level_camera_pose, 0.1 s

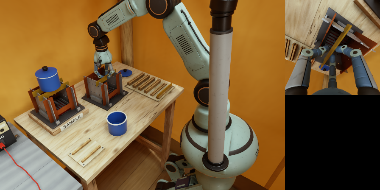R -192 594 952, 2 100 2, -83 1 55, 19, tips 0 -18 146, 15 9 146, -15 9 146. Base. Camera 730, 0 60 80, 100 0 0
R452649488502600502417501555019t500500500i500500500m500500500 B500500500

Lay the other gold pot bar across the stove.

R456643488502600502417501555019
